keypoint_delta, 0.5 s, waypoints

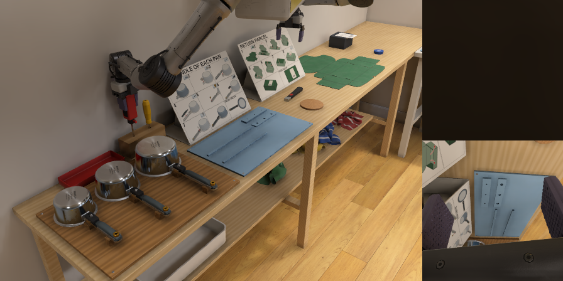R 341 578 1887, -6 99 -12, 91 0 -42, 94. L -347 665 1417, 0 100 1, 65 -1 76, 42. Base. Camera 865, -2 51 86, 100 4 0

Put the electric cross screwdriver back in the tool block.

R500500500 L500533500494500493507500508 B500500500
